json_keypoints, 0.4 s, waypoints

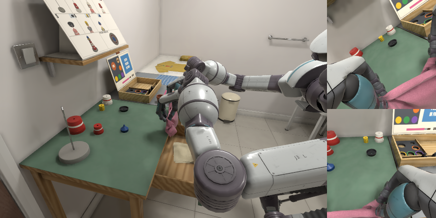R 757 -225 885, -5 49 -87, 90 -35 -25, 0, tips 22 51 153, 29 68 155, 6 64 155. L 756 -59 882, 3 1 -100, -100 0 -3, 0, tips 21 -47 154, 30 -66 155, 6 -68 154. Base. Camera 611 691 1359, 19 -85 -49, -97 -24 3
{"right": {"points": [763.1, -284.5, 988.8, 747.9, -221.7, 887.1, 766.0, -228.6, 882.1], "thumb": [22.2, 51.0, 153.4], "index": [29.5, 68.3, 154.7], "middle": [6.1, 64.3, 154.9]}, "left": {"points": [752.7, -60.4, 1001.9, 745.7, -59.1, 881.7, 765.7, -59.1, 882.2], "thumb": [21.1, -47.1, 153.7], "index": [29.7, -65.9, 155.0], "middle": [5.7, -67.9, 154.0]}, "base": [0.0, 0.0, 0.000]}

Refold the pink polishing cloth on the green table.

{"right": {"points": [851.6, -281.9, 957.5, 844.0, -221.4, 853.7, 862.4, -229.0, 849.8], "thumb": [22.2, 64.3, 148.9], "index": [29.1, 60.4, 151.6], "middle": [6.5, 59.3, 152.5]}, "left": {"points": [865.1, -59.9, 968.9, 842.6, -59.1, 850.6, 862.4, -59.1, 848.5], "thumb": [22.2, -61.9, 148.9], "index": [29.2, -56.0, 151.2], "middle": [6.0, -64.7, 152.6]}, "base": [0.0, -0.1, 0.000]}
